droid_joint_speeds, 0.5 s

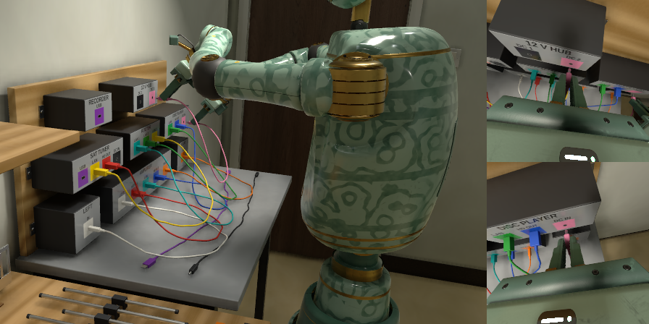R joints 104 74 -113 105 67 -47 -118, 568 -416 186, 67 0 -75, 0 -100 0, 10. L joints 93 -16 -75 66 76 -115 -68, 571 -146 310, 66 0 -75, 0 -100 0, 10. Torso joints 324. Base. Camera 82 1110 531, 19 -94 -29, -97 -22 7

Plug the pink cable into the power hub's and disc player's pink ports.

[-0.02, -0.12, 0.01, -0.17, 0.07, 0.05, -0.07, 1.00, 0.03, -0.07, 0.02, -0.26, -0.08, 0.19, -0.21, 1.00, 0.000, -0.001, 0.000, -0.001]
